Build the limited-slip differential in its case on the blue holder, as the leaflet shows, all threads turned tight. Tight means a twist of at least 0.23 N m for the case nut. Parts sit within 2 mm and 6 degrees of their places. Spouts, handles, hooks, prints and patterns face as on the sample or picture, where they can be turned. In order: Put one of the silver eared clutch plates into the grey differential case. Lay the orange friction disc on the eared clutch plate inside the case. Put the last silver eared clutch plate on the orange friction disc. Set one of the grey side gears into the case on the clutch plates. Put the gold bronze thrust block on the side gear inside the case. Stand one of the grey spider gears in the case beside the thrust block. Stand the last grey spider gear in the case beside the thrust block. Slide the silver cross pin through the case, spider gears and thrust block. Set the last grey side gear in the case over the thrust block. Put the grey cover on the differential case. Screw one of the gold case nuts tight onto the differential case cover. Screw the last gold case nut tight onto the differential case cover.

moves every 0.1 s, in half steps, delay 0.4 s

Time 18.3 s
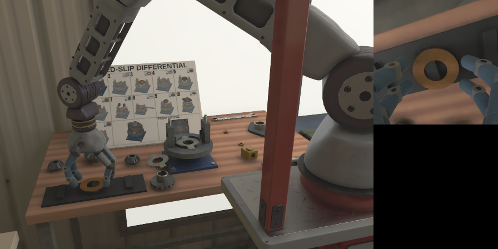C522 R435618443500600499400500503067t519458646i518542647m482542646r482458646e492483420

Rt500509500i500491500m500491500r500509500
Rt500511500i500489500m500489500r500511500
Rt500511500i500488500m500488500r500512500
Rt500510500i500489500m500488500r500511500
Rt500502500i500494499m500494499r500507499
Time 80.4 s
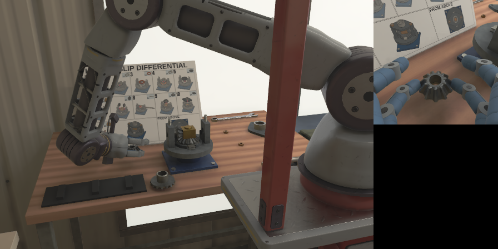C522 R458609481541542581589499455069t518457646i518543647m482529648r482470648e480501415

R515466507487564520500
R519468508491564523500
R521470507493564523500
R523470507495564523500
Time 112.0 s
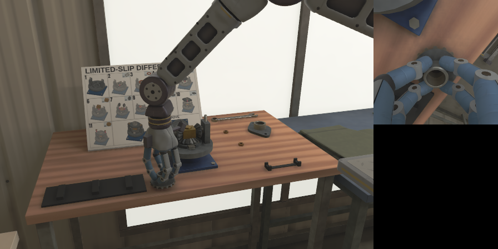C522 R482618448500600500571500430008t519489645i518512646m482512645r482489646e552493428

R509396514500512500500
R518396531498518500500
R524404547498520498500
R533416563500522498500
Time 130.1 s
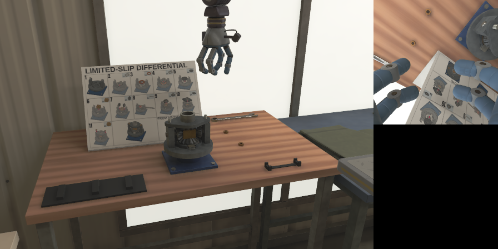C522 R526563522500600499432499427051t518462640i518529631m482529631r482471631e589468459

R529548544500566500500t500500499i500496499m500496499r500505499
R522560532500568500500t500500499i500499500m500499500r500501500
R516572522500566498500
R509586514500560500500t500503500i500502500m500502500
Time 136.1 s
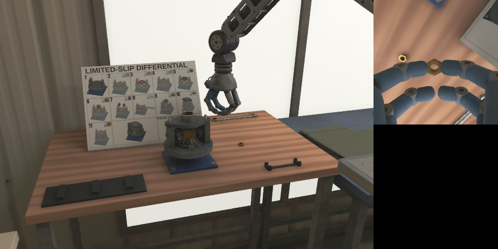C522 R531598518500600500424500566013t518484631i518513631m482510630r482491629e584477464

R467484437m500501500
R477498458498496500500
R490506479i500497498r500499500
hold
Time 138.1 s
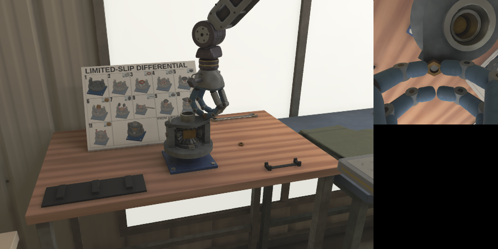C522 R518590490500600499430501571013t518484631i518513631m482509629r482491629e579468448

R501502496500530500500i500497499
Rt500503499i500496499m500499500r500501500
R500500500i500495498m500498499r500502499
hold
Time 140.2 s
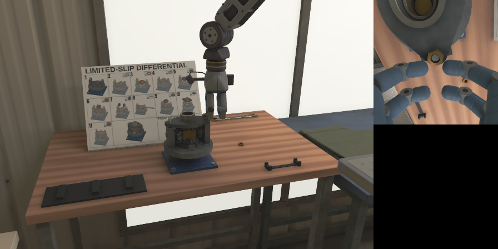C522 R522590487500600500499500600015t518484631i518516630m482515630r482485631e581465446

R526498485500498500500t500501500
R536500494500498500500
R536502506500496500500
R524500514i500495498
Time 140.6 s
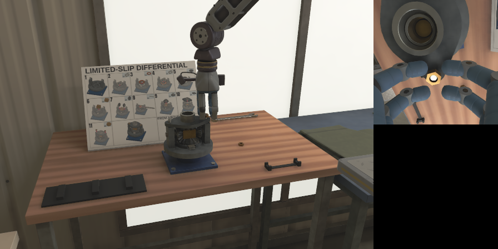C522 R516591487500600499497501600015t518484631i518515631m482515630r482485631e578468446

R496500518500498500500i500495499
R474500517500498500500i500498500
R462502506500496500500
R462500495i500501500
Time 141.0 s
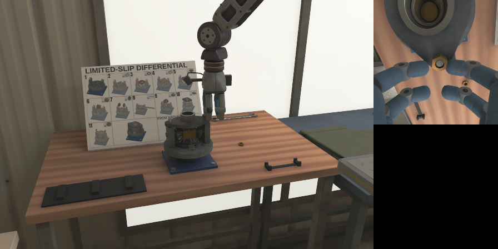C522 R521591486500600500495500600018t518485631i518519631m482515630r482485631e581465446

R482502488500498498500t500504498
R504500482
R525498487500498500500
R538500496
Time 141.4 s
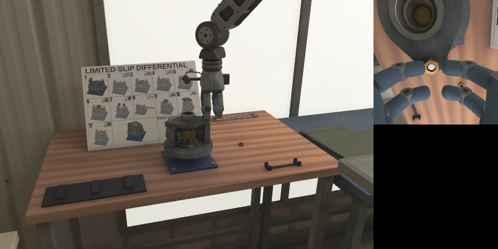C522 R518591488500600499493500600017t518481632i518515631m482515631r482485631e579467447

R536500506500496500500t500499500
R521500515i500495498
R494500517500496500500
R474502515
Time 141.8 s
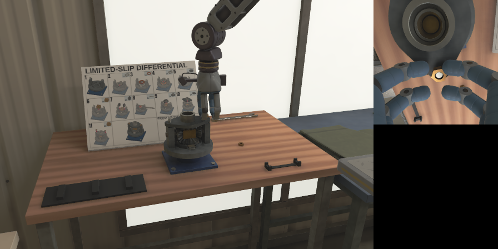C522 R518591485500600500492500600016t518485630i518517631m482515631r482485631e579467445

R463502502500498500500
R462500495500498500500t500502500i500500501
R482500488500498500500t501504499
R506500483500498500500
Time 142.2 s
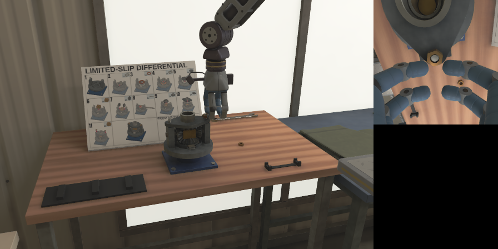C522 R522591488500600500490500599015t518484630i518516630m482515631r482485631e581466447

R527498488t500501500
R538500496500498500500
R535502508500496500500
R521502515i500495498
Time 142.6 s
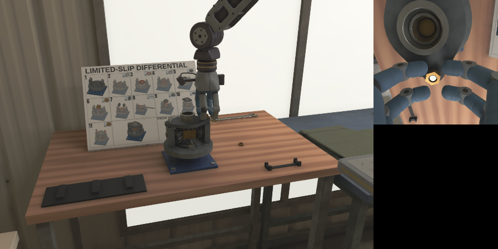C522 R516591487500600499488501599015t518484631i518515631m482515631r482485631e578469446

R494502517i500496497
R474500515500498500500i500498499
R463500502500496500500i500500499
R463498494i500501500
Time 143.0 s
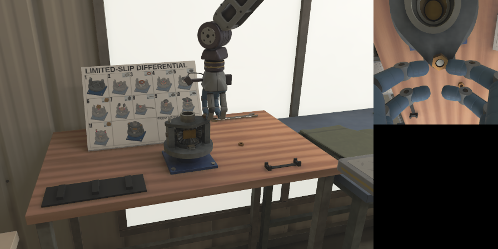C522 R522591486500600500486500599017t518485631i518519632m482515631r482485631e581465446

R481500485500498500500t500504498
R506500483
R527500490500498500500
R537502498500498500500
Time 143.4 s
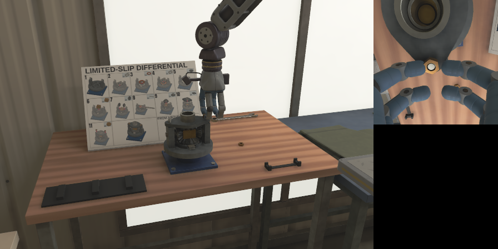C522 R518591488500600500484500599017t518481632i518515630m482515631r482485631e579468447

R535502510
R519500517500496500500i500495499
R494500517i500495499
R473500512i500498500
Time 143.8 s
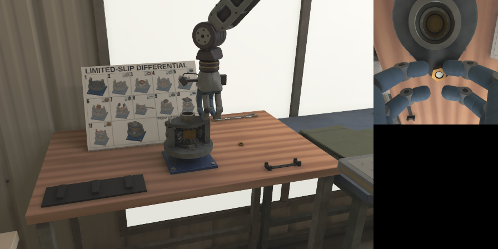C522 R518591486500600500483500598017t518485630i518518631m482515631r482485631e579467445

R463500500500498500500t500499500
R463500492500498500500t500502499i500501500
R483502486500498500500
R506500483500498500500t500503499
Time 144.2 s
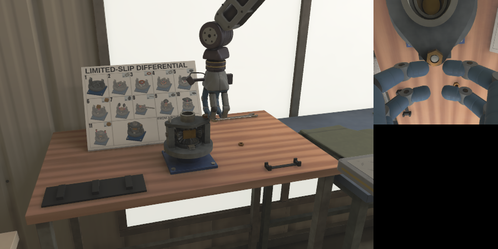C522 R522591488500600500481500598014t518485630i518515630m482515631r482485631e581466447

R527498490500498500500t500501500
R537500500500496500500
R536502512t500499500
R521502517i500495499
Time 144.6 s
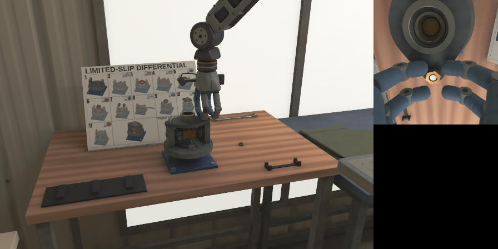C522 R516591487500600500479500598015t518484631i518515630m482515631r482485631e578469446

R492502517500498500500i500495499
R471502510i500498500
R462500497500496500500
R463498490i500501500
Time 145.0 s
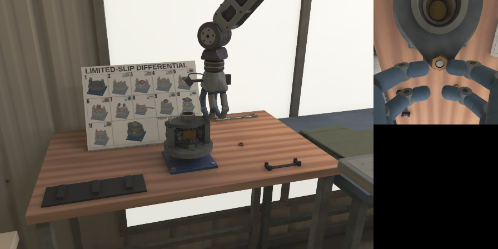C522 R522591487500600500477500597018t518485630i518519631m482515631r482485631e581466446

R483500486500498500500t501504499
R508500483500498500500
R528500492500498500500t500501500
R538500503500498500500
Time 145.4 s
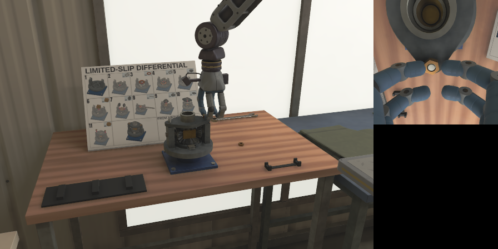C522 R518591488500600500475500597017t518481631i518515631m482515631r482485631e579468447

R534502514
R519500517500496500500i500495498
R492500517
R475500511
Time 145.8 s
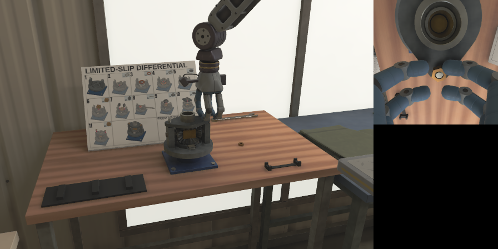C522 R518591486500600500474500596017t519485630i518518632m482515631r482485631e579467446

R478502497500498500500i500500501
R488500489i500501500
R498500491500500500500
Rt500503499
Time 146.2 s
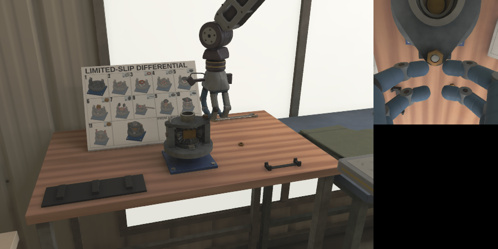C522 R522591489500600500472500596014t518485631i518515630m482515631r482485631e581466447

Rt500502499
hold
hold
R498500508
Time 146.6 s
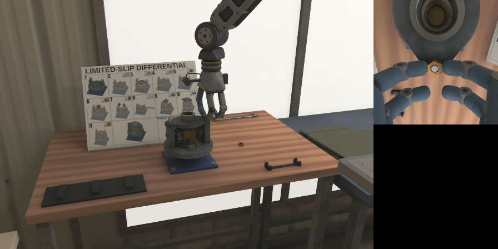C522 R519591488500600500471500596016t518484631i518516630m482515631r482485631e579467447

R495500513
R485500505
R475500492500498500500
R487502485t501505497
R508500483500498500500
R530498493500498500500t500499500
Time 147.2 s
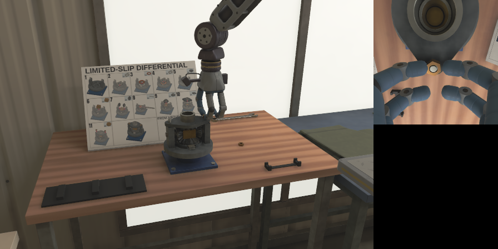C522 R519591489500600500471500596017t518482632i518516630m482515631r482485631e579468447

R538500505
R533502516498498500500i500497499
R516502518500496500500i500495499
R490500516t500500501i500495499
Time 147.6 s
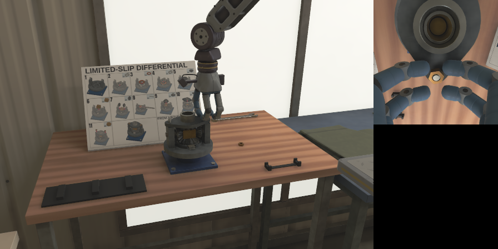C522 R517591486500600500470500595014t519486629i518516630m482515631r482485631e578468446

R472500508i500498500
R462500495500498500500
R464502486500496500500t500503499i500501500
R486502482t500504498
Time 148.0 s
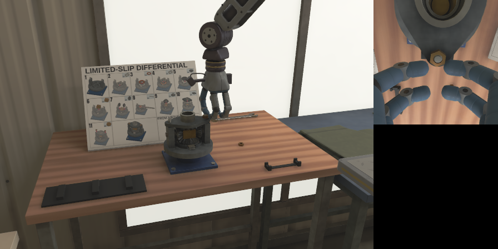C522 R522591488500600499468500595016t518485630i518517631m482515631r482485631e581466447

R508500483500498500500t500503498
R530498495500498500500t500500499
R537500506
R533502516500498500500t500499501
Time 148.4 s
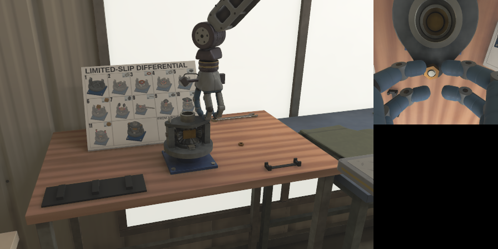C522 R516591488500600500466500594016t518483632i518515631m482515631r482485631e578469447

R516502520500498500500i500495499
R490500516500496500500i500495498
R472500508i500498499
R463500492
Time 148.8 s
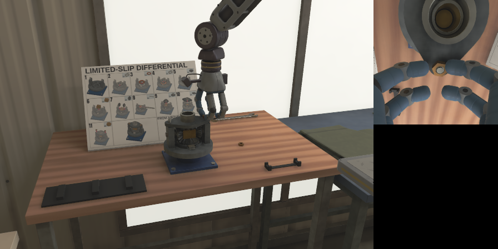C522 R520591487500600500464500593019t518485630i518520632m482515631r482485631e580466446

R465502484500498500500t500503499i500501501
R486502482t500505498
R509500486500498500500
R530498496500498500500t500500499
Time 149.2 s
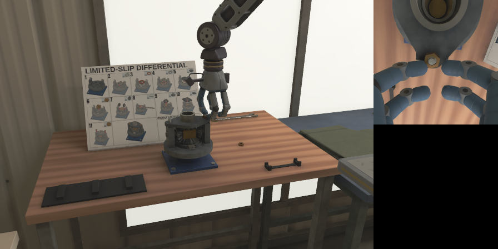C522 R520591490500600499462500593016t518482632i518515630m482515631r482485631e580468448

R537500506500496500500t500499500
R533502518
R516502520i500495498
R488500516500498500500
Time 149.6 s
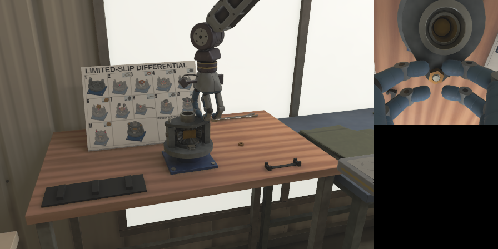C522 R517591487500600500461500592014t518485631i518515631m482515631r482485631e578468446

R470500505500496500500i500498499
R463500490i500500499
R467500482500498500500t500503499i500501500
R488500481500498500500
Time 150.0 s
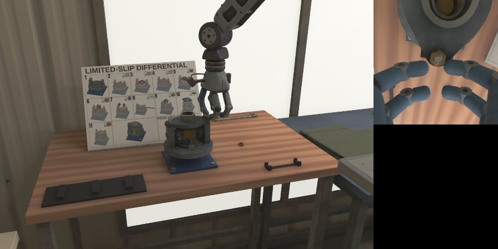C522 R522591489500600500460500591016t518485630i518517631m482515631r482485631e581466448

R509500486t500503499
R529500498500498500500t500501500
R537500510500496500500
R532502520t500499500
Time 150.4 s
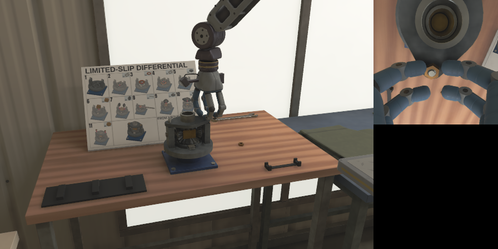C522 R516591488500600499458501591016t518483631i518515630m482515631r482485631e578469447

R514502520500498500500i500496499
R489502514500498500500i500496499
R470500504i500498500
R463502490500496500500i500499500
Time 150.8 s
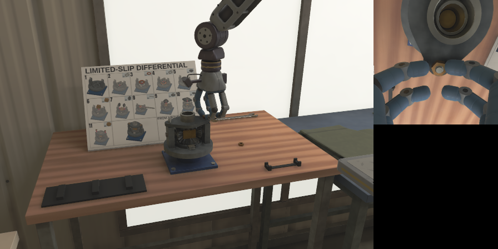C522 R520591488500600500456500590017t518485631i518519632m482515631r482485631e580467447

R467500482i500501500
R488500481500498500500t500504499
R509500486500498500500t500503499
R529500498500498500500t500501500
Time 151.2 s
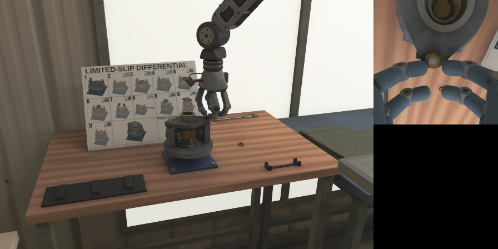C522 R520591490500600499454501589017t518482631i518515631m482515631r482485631e580468448

R537500510500498500500
R530502519i500498499
R514504522500496500500i500496499
R489504514i500496499
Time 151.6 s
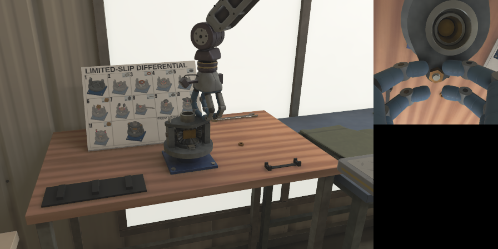C522 R516591487500600499452500588015t518485630i518516631m482515631r482485631e578468446

R472502504500490498500
R474502496500460498500i500499500
R484500496500432500500t500502499i500501500
R494500499500444502500i500501500
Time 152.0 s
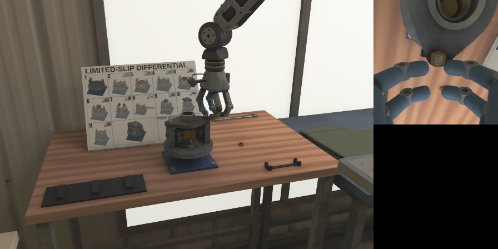C522 R522591490500600499451500587016t518485631i518517631m482515631r482485631e581467448

R498500500500474500500t500502499
Rt500502499
hold
hold
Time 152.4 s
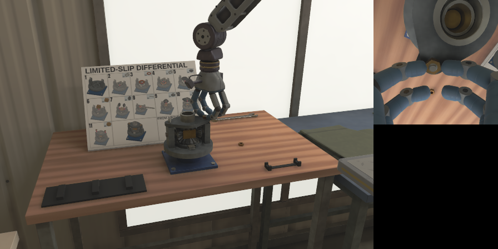C522 R518592490500600499431501572016t518483631i518515631m482515631r482485631e579469448

Rt501500500i500496500m500497500r500503500
Ri500495500m500495500r500505500
Ri500499500
Rt499500500i500501499m500495500r500505500
Ri500501499m500495500r500505500
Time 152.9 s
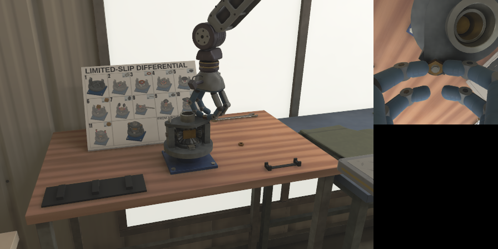C522 R518592490500600499423501564015t518485631i518516631m482515631r482485631e578469448

Rm500495500r500505500
Rm500495500r500505500
Rt500507496i500490495m500492494r500508494
Rt500514492i500480488m500483487r500517487
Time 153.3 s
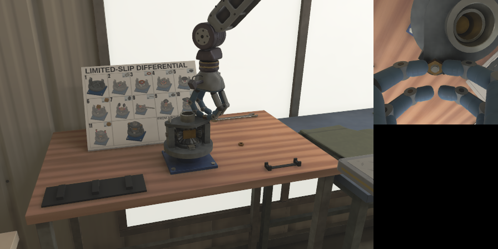C522 R518592490500600499423501564015t519484631i518516631m482509631r482490631e578469448

Rt500518488i500475482m500477480r500523480
R500500500500504500500i500476483
R502500498500514500500t501518489i500474483m500476481r500524481
R502498498500524500500
R503500497500532500500m500478482r500523482
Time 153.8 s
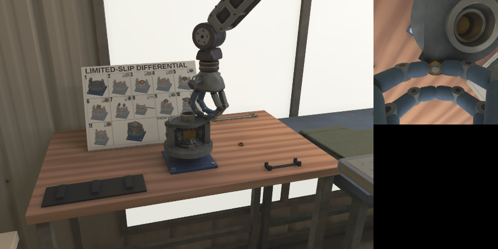C522 R518592490500600499423501564012t518486630i518514630m482506630r482494630e578469448

R503500497500538500500i500474481
R503502495500544500500
R503502495500548500500
R504502493500550500500
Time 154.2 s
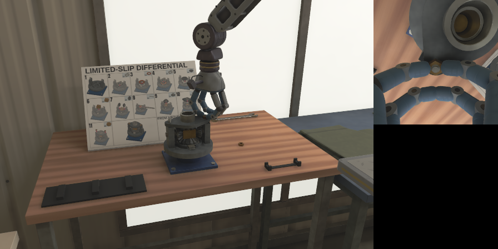C522 R518591489500600499429501571011t518487630i518514630m482505629r482495629e579469448

R502500492500550500500
R502500492500550500500
R502502492500546500500
R501502494500542500500
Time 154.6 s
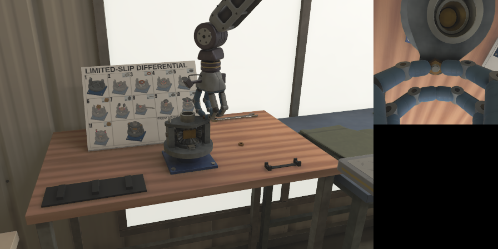C522 R519591489500600499452501588011t519487631i518514631m482505629r482495629e579468447

R499500494500538500500
R499500494500532500500
R501502496500522500500
R500502498
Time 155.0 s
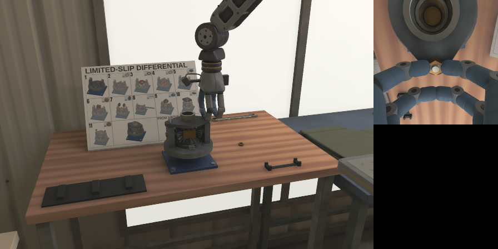C522 R519591487500600500484500599011t519487631i518514631m482505629r482495629e579467446

hold
hold
Rt500509494i500485491m500487492r500513492
Rt499500500i500499500m500499500r500501500
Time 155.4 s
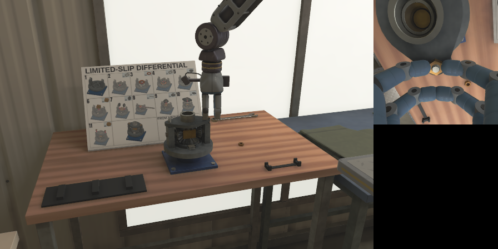C522 R519591486500600500505500600011t519487631i518514631m482505629r482495629e579467446

Rt500499500i500501500m500500501r500500501
Rt500499500m500501500r500500499
Rt500499500i500501500r500500499
Rt500499500m500500499r500499499
